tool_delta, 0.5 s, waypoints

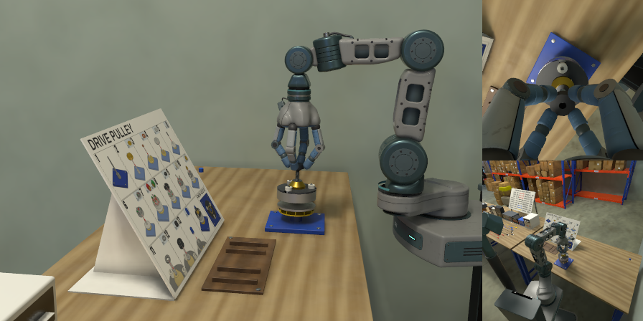R 149 305 1432, 1 100 0, 92 -1 -39, 29, tips 0 -24 156, 23 0 157, 0 24 157, -24 0 157. Base. Camera 473, 0 21 98, 100 -1 0

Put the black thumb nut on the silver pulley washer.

R500500513500500500485t500513494i477500488m500478489r521500489 B500500500
